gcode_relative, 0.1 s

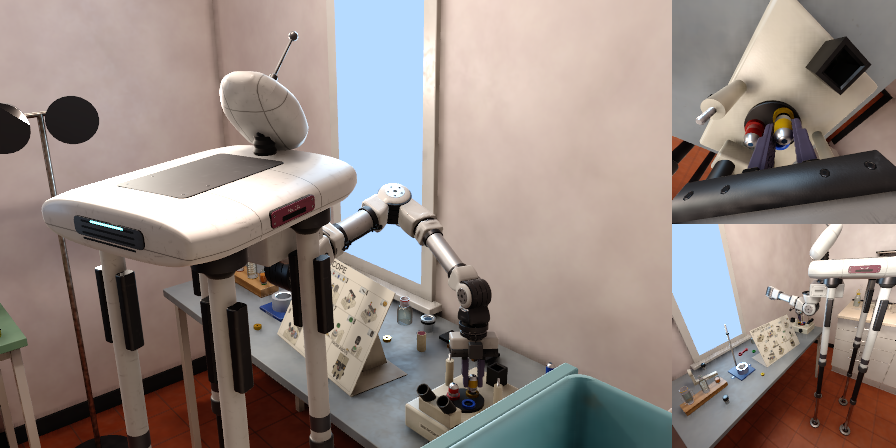R 408 -408 115, -11 -7 -99, 52 -85 0, 23. Base. Camera -938 -944 1026, 78 53 -33, 56 -83 -3

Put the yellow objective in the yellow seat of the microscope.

G91 G1 X-0.2 Y-0.2 Z-2.3 A0.0 B0.0 C0.0 S17.1
